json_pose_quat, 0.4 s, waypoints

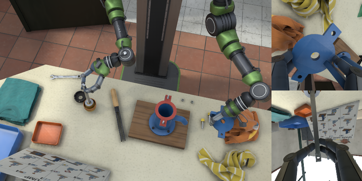R 529 -251 221, 86 -44 -27, 45 89 0, 6, tips 0 -11 144, 12 12 146, -12 12 146. L 551 370 160, 12 -17 -98, 48 -85 20, 66, tips 0 43 143, 12 -41 145, -12 -38 144. Camera 1038 64 1277, -45 -8 -89, -18 98 1
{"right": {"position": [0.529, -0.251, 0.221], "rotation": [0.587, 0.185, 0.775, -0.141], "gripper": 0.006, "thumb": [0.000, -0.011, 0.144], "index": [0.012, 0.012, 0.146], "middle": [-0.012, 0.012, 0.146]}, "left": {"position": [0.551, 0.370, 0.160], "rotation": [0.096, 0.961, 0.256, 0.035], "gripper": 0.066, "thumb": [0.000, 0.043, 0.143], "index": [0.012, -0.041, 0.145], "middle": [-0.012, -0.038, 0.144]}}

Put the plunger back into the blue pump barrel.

{"right": {"position": [0.532, -0.202, 0.312], "rotation": [0.597, 0.151, 0.780, -0.115], "gripper": 0.000, "thumb": [0.000, 0.011, 0.132], "index": [0.012, -0.009, 0.136], "middle": [-0.012, -0.010, 0.136]}, "left": {"position": [0.550, 0.370, 0.163], "rotation": [0.096, 0.961, 0.255, 0.036], "gripper": 0.051, "thumb": [0.000, 0.014, 0.137], "index": [0.012, -0.021, 0.143], "middle": [-0.012, -0.024, 0.143]}}
